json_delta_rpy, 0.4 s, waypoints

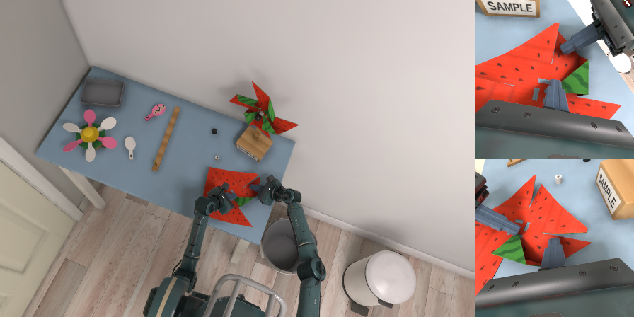R 626 77 17, 16 76 -63, 98 -19 2, 0. L 556 144 21, 58 -41 -70, -59 -81 -1, 0. Base. Camera 39 89 1612, 40 5 -92, 32 -94 8

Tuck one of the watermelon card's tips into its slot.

{"right": {"position": {"x": -1.0, "y": -1.4, "z": -9.7}, "rotation": {"roll": -1.0, "pitch": 0.5, "yaw": 0.0}}, "left": {"position": {"x": 1.7, "y": 6.1, "z": 10.6}, "rotation": {"roll": -0.2, "pitch": 0.5, "yaw": 0.0}}, "base": {"forward": -0.1, "left": 0.0, "turn_left": 0.0}}
